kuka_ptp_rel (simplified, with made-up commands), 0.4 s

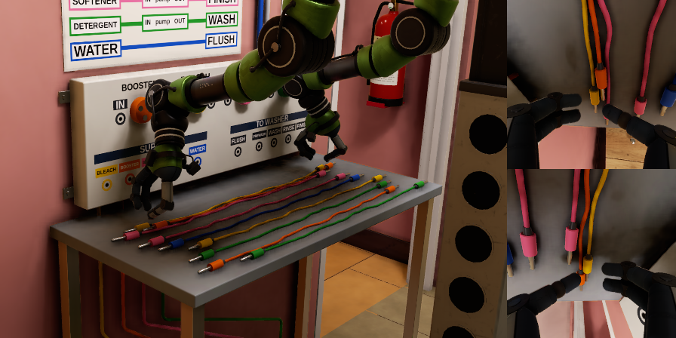R joints -2 12 59 -25 -99 -9, 496 -289 35, 23 -26 -94, 92 36 12, 26, tips 0 -22 130, 12 21 131, -12 21 131. L joints 1 11 60 -24 -100 -8, 484 314 35, 20 28 -94, -95 27 -12, 26, tips 0 22 130, 12 -21 131, -12 -21 131. Torso joints 816. Base. Camera -532 1157 530, 63 -72 -29, -75 -66 4

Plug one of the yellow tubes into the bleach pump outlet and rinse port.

R: PTP_REL {A1 -0.70, A2 -0.50, A3 -1.72, A4 -3.30, A5 5.16, A6 -4.29}
R: GRIP(29.0)
R: SET_thumb({thumb_x 0.0, thumb_y -1.0, thumb_z 0.0})
L: PTP_REL {A1 -0.63, A2 -1.37, A3 -0.27, A4 -4.41, A5 5.37, A6 -6.75}
L: GRIP(29.8)
L: SET_thumb({thumb_x 0.0, thumb_y 1.0, thumb_z 0.0})
L: SET_index({index_x 0.0, index_y -0.9, index_z 0.0})
L: SET_middle({middle_x 0.0, middle_y -0.9, middle_z 0.0})
